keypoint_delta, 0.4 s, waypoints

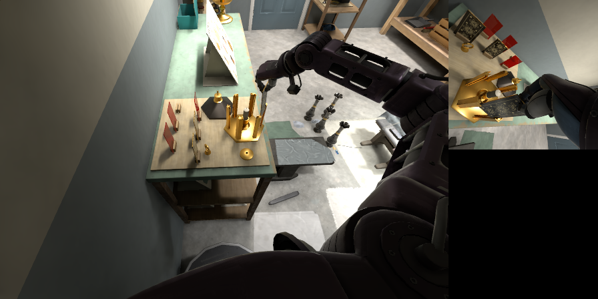R 135 385 500, 14 94 31, -90 -1 45, 0, tips 11 35 104, 20 43 106, 4 44 105, -9 36 47, -18 35 43. Base. Head -18 56. Camera 623, 0 83 56, 100 0 0

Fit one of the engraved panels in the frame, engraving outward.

R508561498500500498500501498t507536475i494478488m499484489r500499500l501499501 B500500500 E501500
